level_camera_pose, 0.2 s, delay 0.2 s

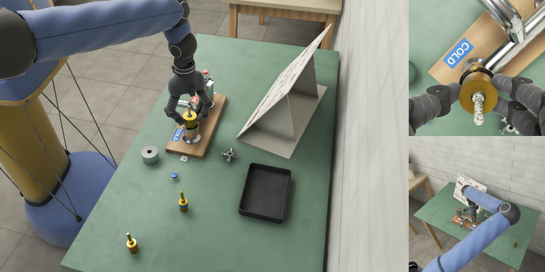R -75 776 834, 0 100 0, 91 0 42, 34, tips 0 -29 176, 15 27 178, -15 27 178. Base. Camera 894, -3 72 69, 100 3 0
R481694459500600500591500542034t500500500i500500500m500500500 B500500500

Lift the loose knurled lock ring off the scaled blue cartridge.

R482694458501600500536500593019t500525490i500480493m500479493
